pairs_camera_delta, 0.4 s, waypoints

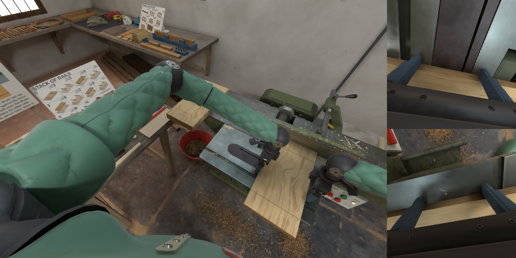R 536 271 728, 2 66 75, -59 62 -53, 110. L 349 169 816, 0 65 76, 59 -61 53, 110. Base. Head 16 49. Camera 1581, -1 -65 -76

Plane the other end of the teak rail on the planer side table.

R: position x=-35 y=-19 z=+15 rotation rx=+0.7 ry=-0.7 rz=+0.3 grip=-1 | L: position x=-25 y=-14 z=+10 rotation rx=-0.3 ry=+0.3 rz=-0.4 grip=+1 | base forward=+0 left=+0 turn_left=+0.0 | head pan=-0.2 tilt=-0.1
